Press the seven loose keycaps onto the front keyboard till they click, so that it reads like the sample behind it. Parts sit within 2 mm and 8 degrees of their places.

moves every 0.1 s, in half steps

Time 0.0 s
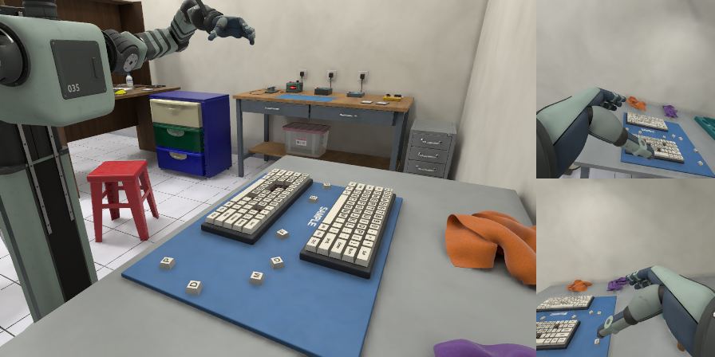C522 R428512336574550544562474426080t513490603i518589604m503590605r489590602e368444358 L479494471502542409400509502080t513510603i518411604m503411605r489410602e417493573

R498498501 L498498501
B504503500
B513510500
B525519500
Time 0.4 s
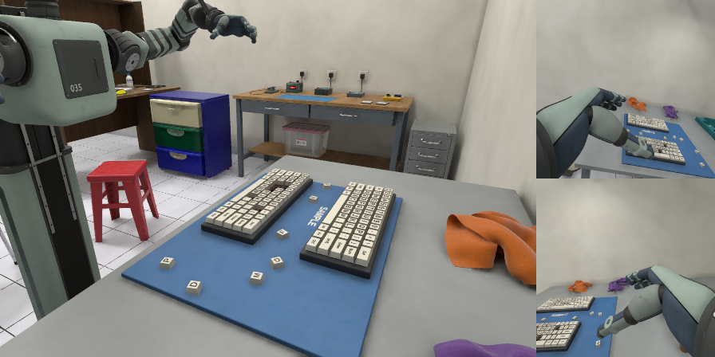C522 R430512337574550544562474426080t513490603i518589604m503590605r489590602e371444360 L481493472502542409401510502080t513510603i518411604m503411605r489410602e420493574

B536527499
R512500508 B543532499
B545533500
B542531500
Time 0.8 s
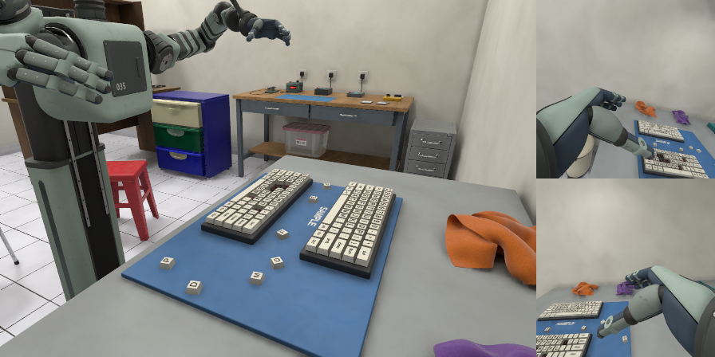C522 R454512347574551544562474426080t513490603i518589604m503590605r489590602e390444368 L505494483502542409400509502080t513510603i518411604m503411605r489410602e440493582

L489496496 B535526499
B525519499
B513510500
hold
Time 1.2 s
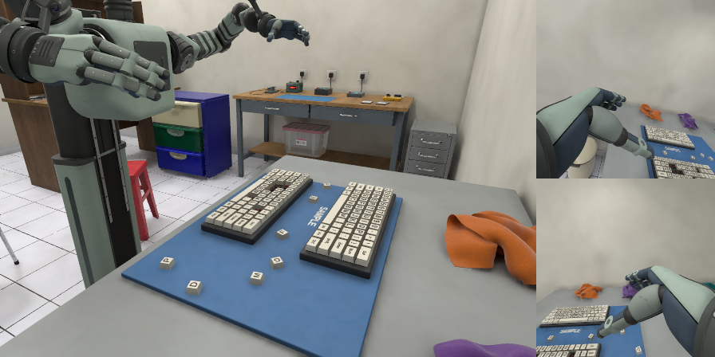C522 R464512352574551544562474426080t513490603i518589604m503590605r489590602e403444374 L516494488501542409400509503080t513510603i518411604m503411605r489410602e454493588

hold
hold
hold
hold
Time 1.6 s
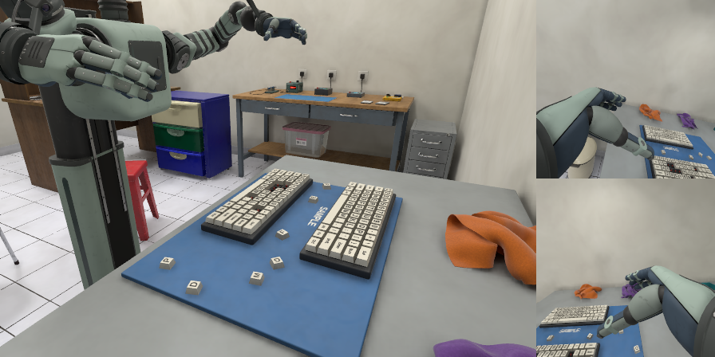C522 R463512351574550544562474426080t513490603i518589604m503590605r489590602e403444374 L514494486502542409400509503080t513510603i518411604m503411605r489410602e453493588

hold
hold
hold
hold
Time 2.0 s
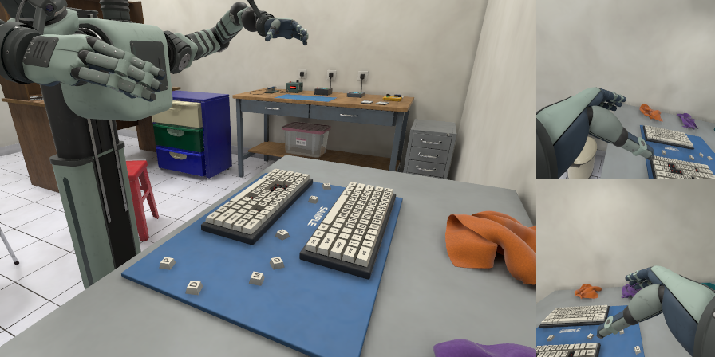C522 R463512351574550544562474426080t513490603i518589604m503590605r489590602e403444374 L514494487502542409400509503080t513510603i518411604m503411605r489410602e453493588

hold
Rm500499500
Ri498500500m500484499r500491501
Ri496500500m500463488r500464495
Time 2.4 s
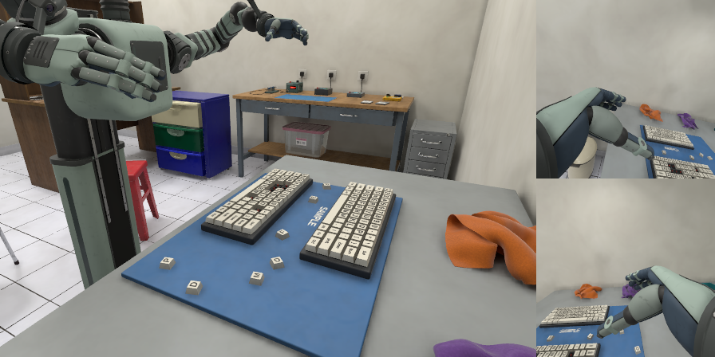C522 R463512351574551544562474426080t513490603i517589604m503581605r489585603e403444374 L515494487501542409400509503080t513510603i518411604m503411605r489410602e453493588

Ri496500500m501452468r502446473
Ri497500500m502463463r502455456
Rm502482471r502478459
Rm501495487r501496477
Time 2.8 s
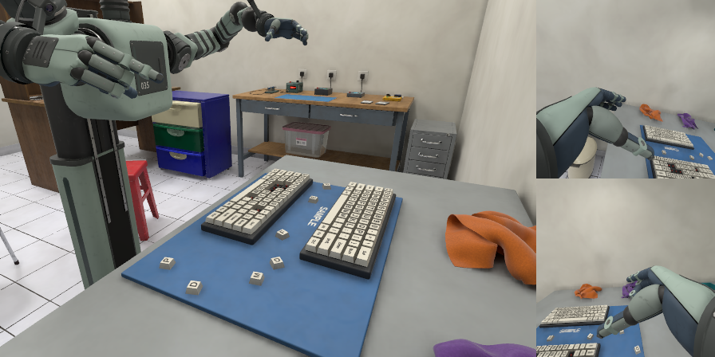C522 R463512351574551544562474426061t513490603i513589604m505537568r491534560e403444374 L515494487501542409400509503080t513510603i518411604m503411605r489410602e453493588

Rm500498494
Rm500500496r500500497
R504502500499502503500t500503501i500497501 L501498511
R517508499499504507500t500507501i500493501 L504498524
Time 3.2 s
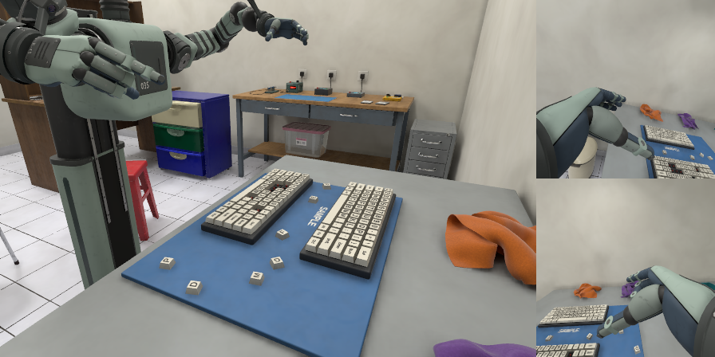C522 R464513351574552543561475425059t513491604i513587604m505537563r491534556e404444374 L515494488501542409400509503080t513510603i518411604m503411605r489410602e453494588

R533514500498508514500t500509499i499490498 L508500542
R546520499496512520500t500511494i500489493 L512500556
R551526501495514522500t500511489i500490489 L512500556
R550530499495514522500t500511488i500491489 L510498546
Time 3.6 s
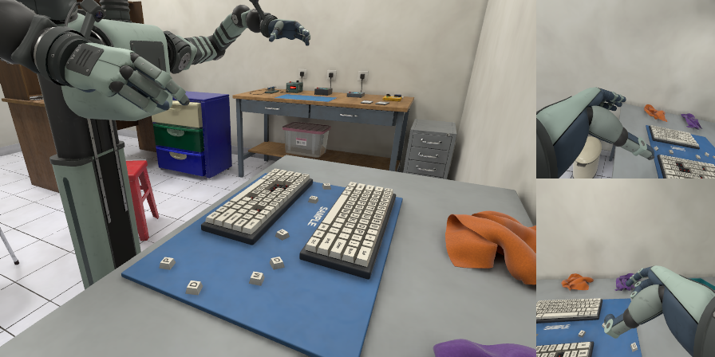C522 R474518351568564535558482421037t513505597i513572597m505537563r491534556e416441381 L518494499501542409400509503080t513510603i518411604m503411605r489410602e449501591

R549536497497514523500t500510491i500491493 L504498529
R548538496497514523500t501510495i501490496
R547542496495514522500t501510498i501490499
R546546499495514522500t501506499i501495499
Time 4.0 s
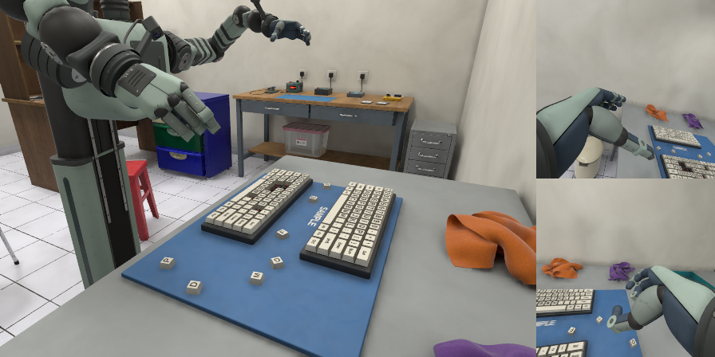C522 R485528350559576527552489415020t514516591i514561592m505537563r491534556e434443392 L518494501501542409400509503080t513510603i518411604m503411605r489410602e447503591

R546550499497514523500i500496500
R543554498497514523500t499500500e584544565
R541558499495514522500t500499500
R539562498495514522500t500502500
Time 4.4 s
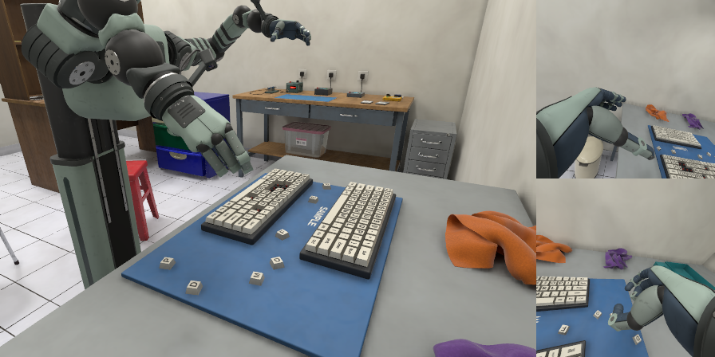C522 R494541349547586519544495411017t514518590i514558592m505537563r491534556e452452406 L518494501501542409400509503080t513510603i518411604m503411605r489410602e447503591

R536566497497514521500t500501499i500498499m500500499
R534572498497514523500t500505499i501494498m500500497r500500498e545552532
R531578497497514521500t500501500i500500501m500499500r501500500e531542506
R527580497497512517500i500502501m500500501r500500501e527542492
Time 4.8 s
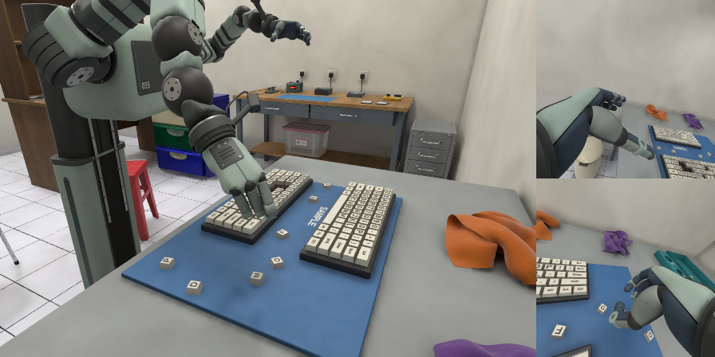C522 R501558349534593513536500407012t514521590i514556591m505536561r492534555e462462412 L518494502501542409400509503080t513510603i518411604m503411605r489410602e447503591

R519572498498508510500r500500501
R512556497
R505534498
R500518500500500500500
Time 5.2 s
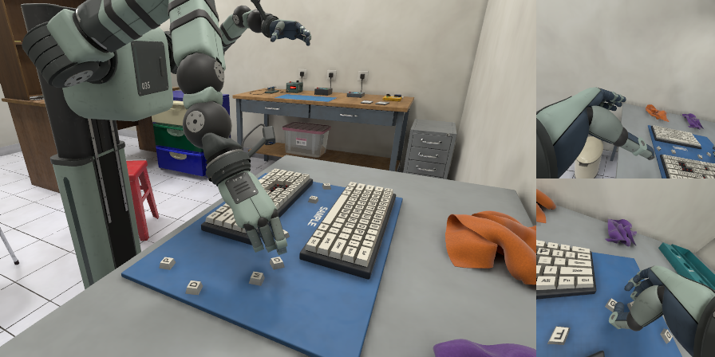C522 R504569348531594511534500406015t514520590i514559592m505537563r492534556e467471410 L518494501501542409400509503080t513510603i518411604m503411605r489410602e447503591

R497508499
hold
L497498499
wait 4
R495498498 L495496498
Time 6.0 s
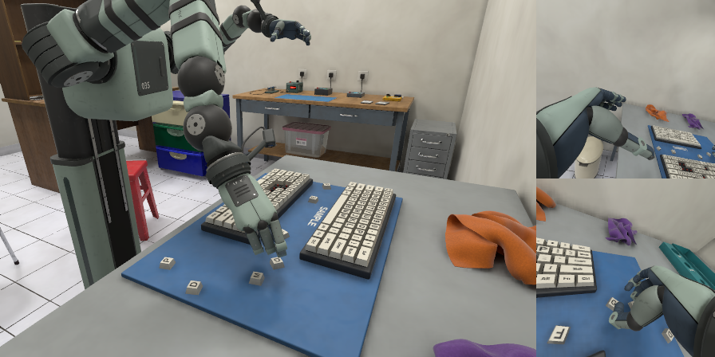C522 R504569348531594511533500406015t514520590i514559592m505537563r492534556e467472410 L518494502501542409400509503080t513510603i518411604m503411605r489410602e447503591

hold
hold
L497498497
R502506499
R504514498
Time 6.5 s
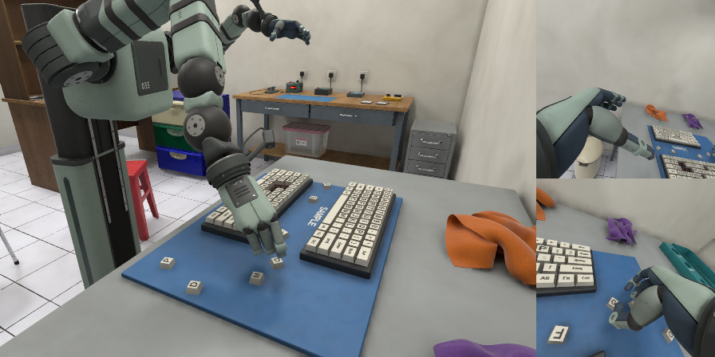C522 R504570348531594511533500406015t514520590i514559592m505537563r492534556e467472410 L518494501501542409400509503080t513510603i518411604m503411605r489410602e447503591

R504520498
R502522499
R500522500
R497520499
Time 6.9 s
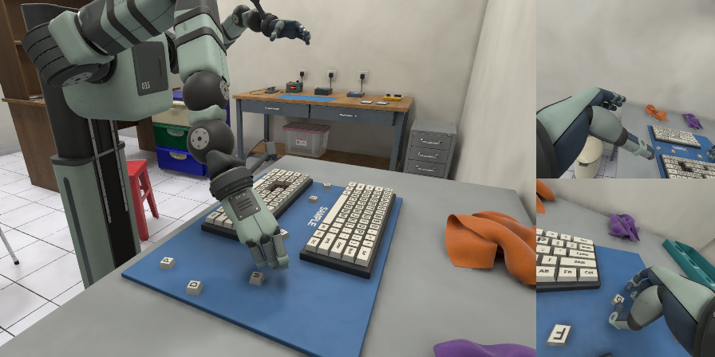C522 R505575348531595511533500406015t514520590i514559592m505537563r492534556e469475409 L518494501501542409400509503080t513510603i518411604m503411605r489410602e447503591

R499512498
R497506499
R497502499
hold
Rt501501500i500498500
R497500499t501505500i500495500
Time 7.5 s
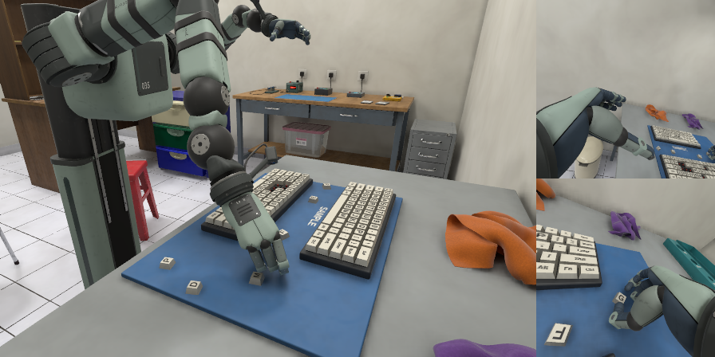C522 R505576348531594511533500406015t514520590i514558592m505537563r492534556e469477408 L518494501501542409400509503080t513510603i518411604m503411605r489410602e447503591

hold
Ri500495500
Rt500502500i501495500
Ri501495500
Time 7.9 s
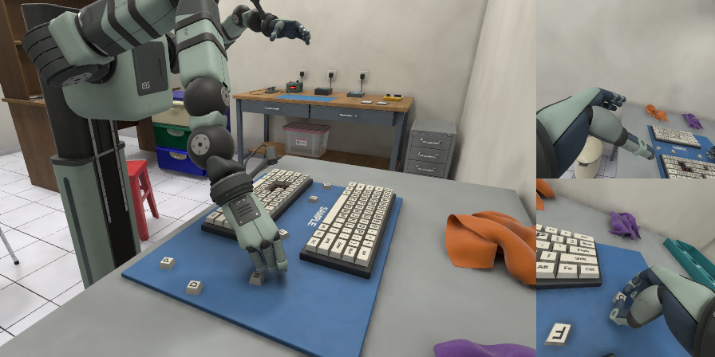C522 R505577348531594511533500406007t515525590i515553592m505537563r492534556e469477408 L518494501501542409400509503080t513510603i518411604m503411605r489410602e447503591

Rt500502500i501495500
Rt500503500i501495500
Rt500503500i500495500
Rt500500499i500499498m500500499r500500499
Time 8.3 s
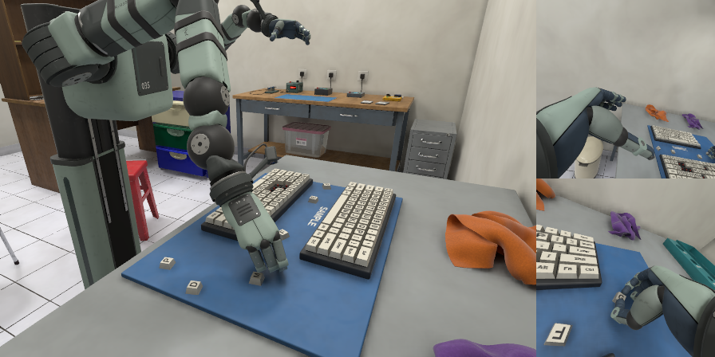C522 R505576348531594511533500406004t515526591i516549593m505537563r492534556e469477408 L518494501501542409400509503080t513510603i518411604m503411605r489410602e447503591

Ri500499498
Rm500500498r500500498
hold
hold
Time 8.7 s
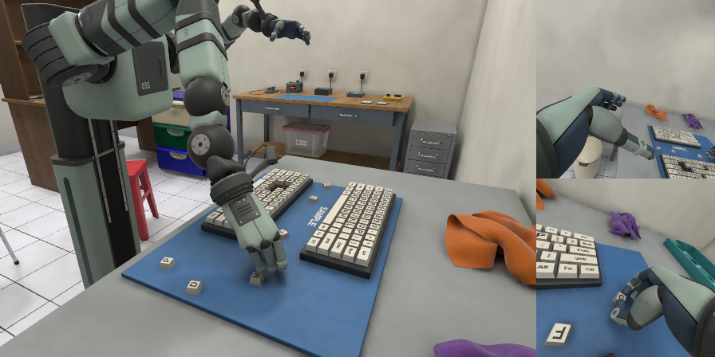C522 R505577348531594511533500406005t515525590i515549592m505537561r492534554e469477408 L518494501501542409400509503080t513510603i518411604m503411605r489410602e447503591

R497488499
R498474501
R498456510500496500500
R498446525500490500500
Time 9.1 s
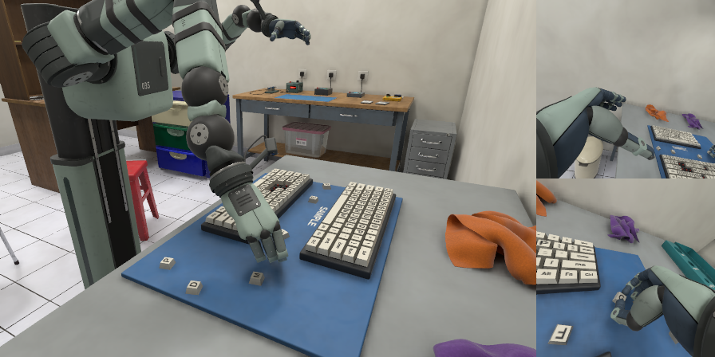C522 R505571349531594511535500406005t515525590i515549592m505537561r492534554e467473410 L518494501501542409400509503080t513510603i518411604m503411605r489410602e447503591

R495450551500480500500e473444517
R496460574500470500500e462436504
R497474585500466500500e466450507
R498488587500466500500e473462503
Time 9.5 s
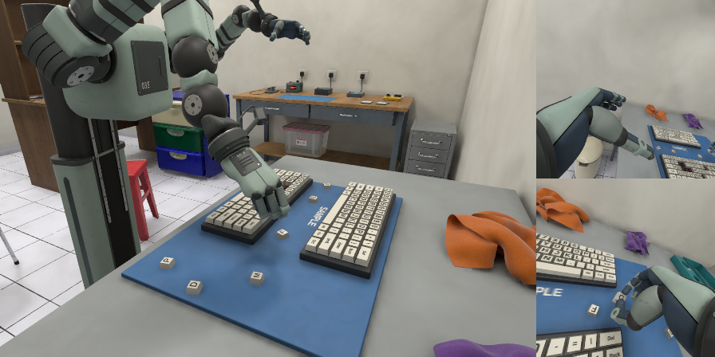C522 R504563364528595517552500415005t515525590i515549592m505537561r492534554e460461413 L518494501501542409400509503080t513510603i518411604m503411605r489410602e447503591

R498496587500466500500e480474505
R497500585500466500500e483478501
R496502588500466500500e484482499
R498502587502466499500e489488505
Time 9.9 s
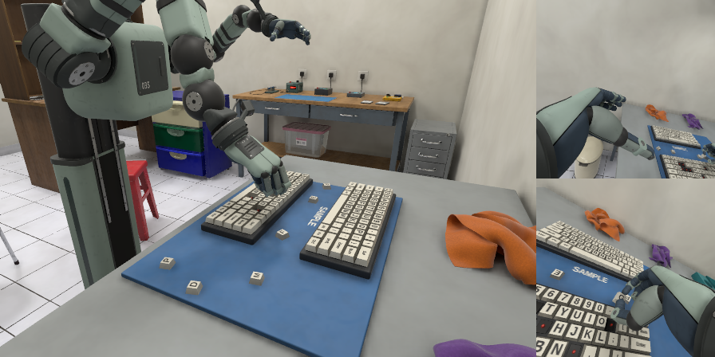C522 R504562384523595523572499431005t515525590i515549592m505537561r492534554e456455413 L518494501501542409400509503080t513510603i518411604m503411605r489410602e447503591

R497506585503466501500e497496512
R496508583501466502500e497496497
R498516567500472500500e501502488
R498522545502482499500e513514494
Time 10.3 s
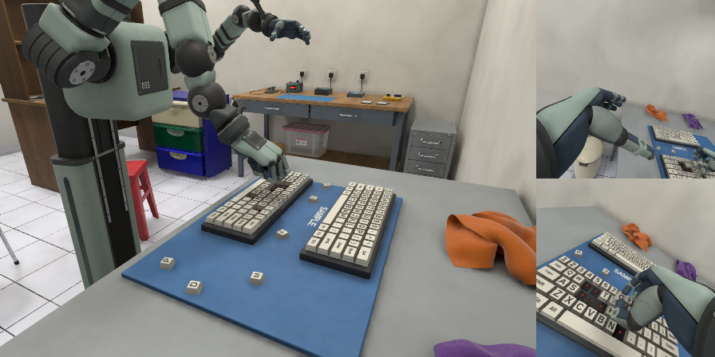C522 R504564401516595528587500451005t515525590i515549592m505537561r492534554e455454414 L518494502501542409400509503080t513510603i518411604m503411605r489410602e447503591

R496522526502490499500e515516500
R498514510e511512499
R497508503500498500500
R498502501
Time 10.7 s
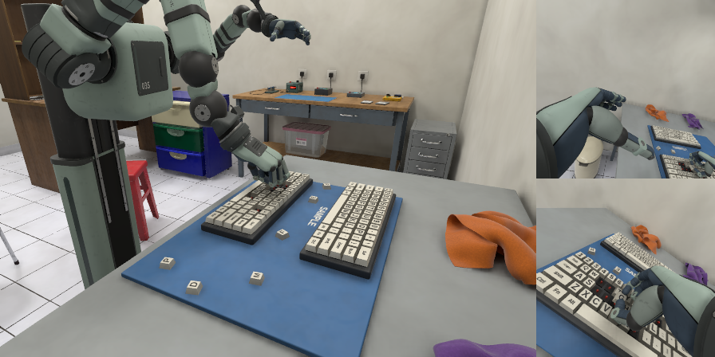C522 R503568405515595529589500455005t515525590i515549592m505537561r492534554e458457414 L518494501501542409400509503080t513510603i518411604m503411605r489410602e448503591

hold
hold
hold
R498502496500502500500
R497506497500504500500
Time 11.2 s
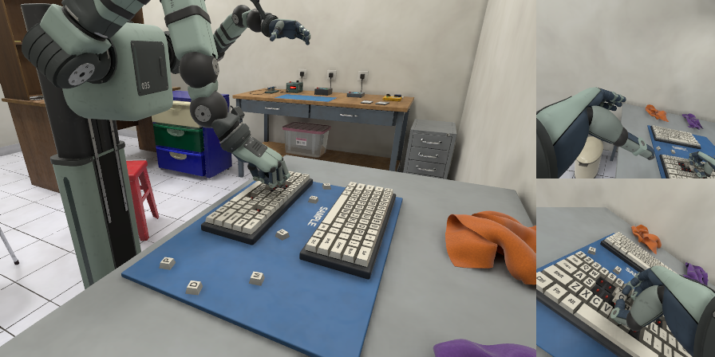C522 R503569405515595529589500454005t515525590i515549592m505537561r492534554e458457414 L518494501501542409400509503080t513510603i518411604m503411605r489410602e447503591

R497508497
R497510499
R499510498
R499506498
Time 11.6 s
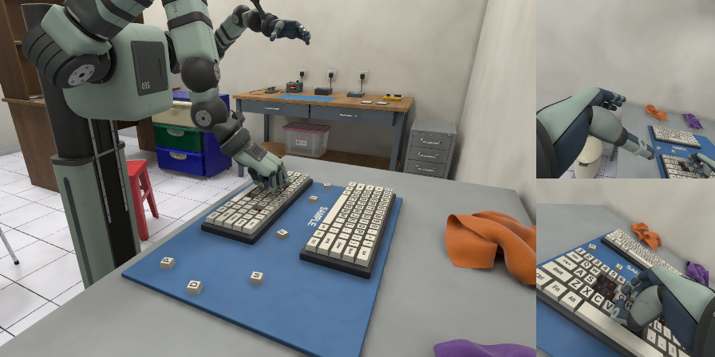C522 R503571405515595529589500454005t515525590i515549592m505537561r492534554e459459414 L518494501501542409400509503080t513510603i518411604m503411605r489410602e447503591

R497502499
hold
Ri500499500
Rt500499500i500501500
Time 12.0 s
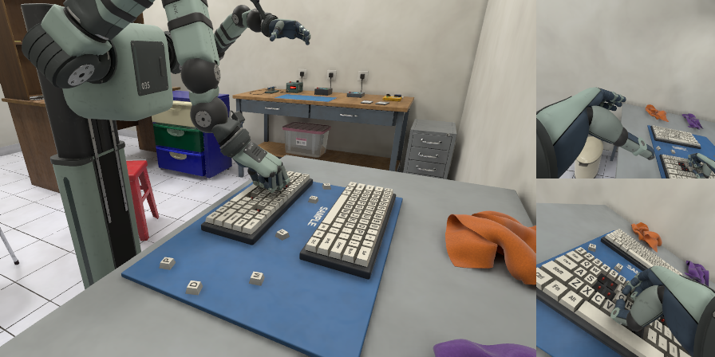C522 R503571405515595529589500453005t515525590i515549592m505537561r492534554e460459414 L518494501501542409400509503080t513510603i518411604m503411605r489410602e447503591

hold
Rt500498500i500502500
Rt499496500i499507500m500500501r500500501
Rt499494501i499509500
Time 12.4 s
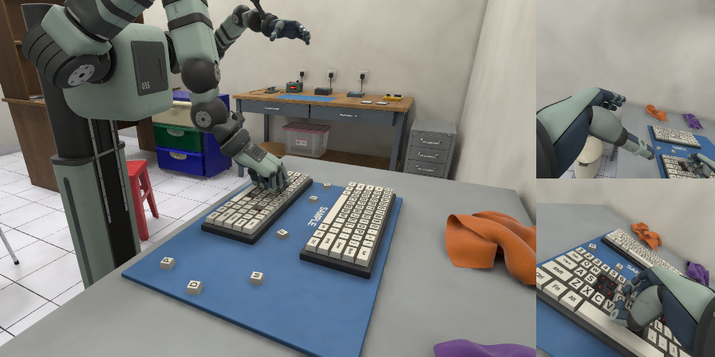C522 R503571405515595529589500453010t514522590i515553592m505537561r492534554e460459414 L518494501501542409400509503080t513510603i518411604m503411605r489410602e447503591

Rt500496500r500500502
Rt500499500m500500501
hold
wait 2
R497492499
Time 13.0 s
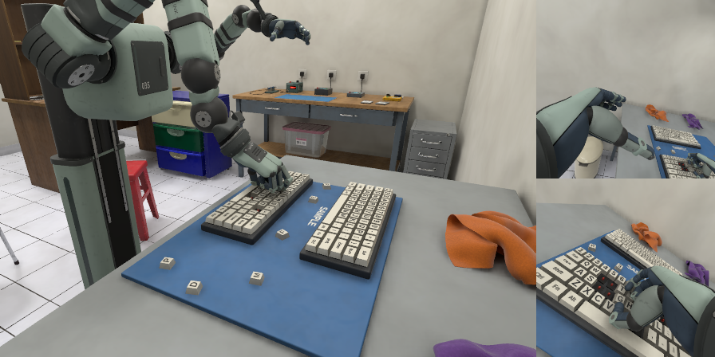C522 R503571405515595529589500453015t514520590i514559592m505537562r492534555e460459414 L518494501501542409400509503080t513510603i518411604m503411605r489410602e447503591

R497482497
R493468490502504499500
R489460476502512499500
R479468454502524499500
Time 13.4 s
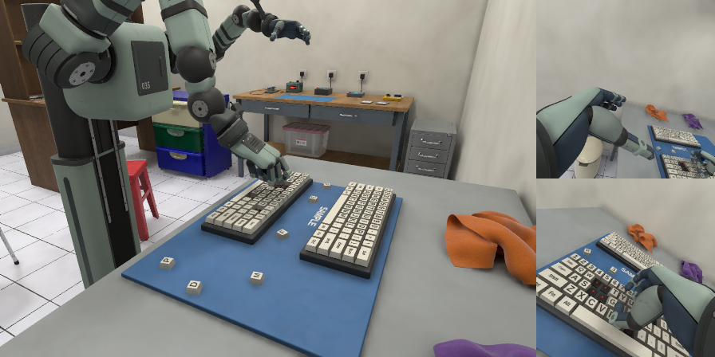C522 R502565403516594529587500450015t514520590i514559592m505537562r492534555e455454414 L518494501501542409400509503080t513510603i518411604m503411605r489410602e447503591

R471482436503532497500
R468492429503536497500
R467494427503538497500
R467494427503538497500
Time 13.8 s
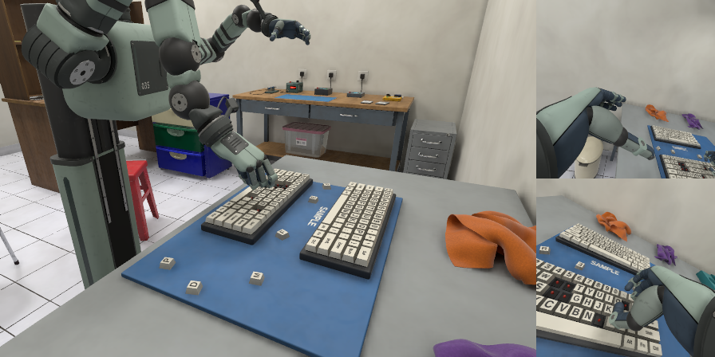C522 R497562388525593525570500429015t514520590i514559592m505537562r492534555e453452411 L518494501501542409400509503080t513510603i518411604m503411605r489410602e448503591

R468496429503538497500
R468496429503538497500
R468498429503536497500
R468500429503536497500
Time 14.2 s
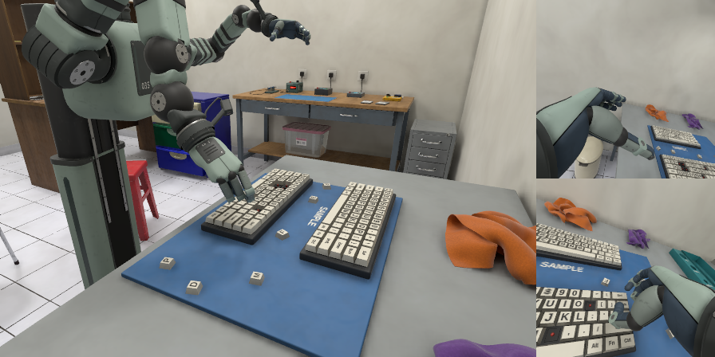C522 R490562373534592519547500412015t514520590i514559592m505537562r492534555e452452406 L518494501501542409400509503080t513510603i518411604m503411605r489410602e447503591

R468500429501538497500e510512493
R468502429500538496500e513514494
R469504431500538496500e512516488
R467506432500538496500e512518483
